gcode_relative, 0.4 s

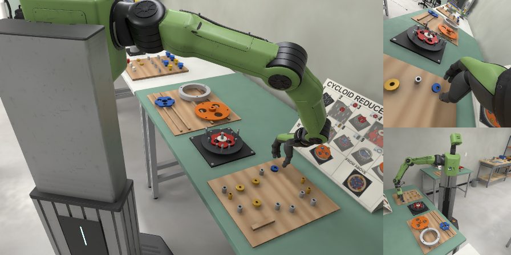R 204 -591 896, -3 3 -100, 91 42 -1, 38, tips 15 20 124, 24 73 125, 6 73 125, -10 40 66. Base. Camera -635 -392 1570, 82 13 -56, 17 -99 2

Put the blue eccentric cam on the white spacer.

G91 G1 X-0.5 Y0.4 Z-1.8 A0.0 B0.1 C-0.8 S37.6
